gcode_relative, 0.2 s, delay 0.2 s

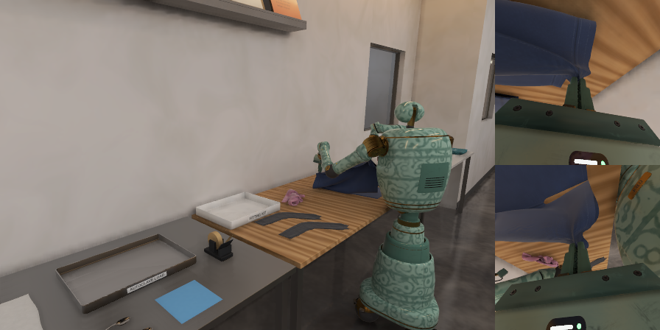R 301 103 282, -20 31 -93, -85 -53 0, 4. L 608 309 137, 36 -8 -93, 61 77 17, 3. Base. Camera -1530 1357 706, 95 -21 -22, -22 -98 -1

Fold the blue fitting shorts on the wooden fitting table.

T1 G91 G1 X0.0 Y0.0 Z0.0 A0.0 B0.0 C0.0 S2.4
T2 G91 G1 X0.0 Y0.0 Z0.0 A0.0 B0.0 C0.0 S2.5
M100 (base) 7.9 -12.5 0.0
